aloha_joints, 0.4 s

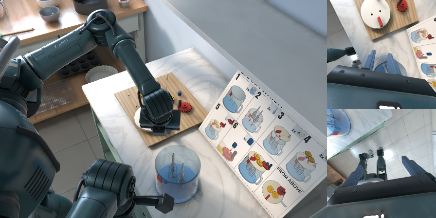R joints -19 134 43 133 -49 74 -119, 292 -197 1142, 0 0 -100, 0 -100 0, 110. L joints 105 23 -105 102 -90 96 -34, 452 123 1038, 13 34 -93, 94 -34 1, 34. Torso joints 439. Base. Camera 315 -424 1746, 17 65 -74, 97 -25 0
[1.837, 0.405, -1.830, 1.777, -1.570, 1.684, -0.586, 0.31, -0.328, 2.330, 0.748, 2.324, -0.850, 1.287, -2.082, 1.00, 0.439, 0.000, 0.000, 0.000]

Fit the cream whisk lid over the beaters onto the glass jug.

[1.757, 0.735, -1.817, 1.781, -1.546, 1.555, -0.541, 0.31, -0.328, 2.331, 0.749, 2.324, -0.850, 1.288, -2.082, 1.00, 0.439, 0.000, 0.000, 0.000]
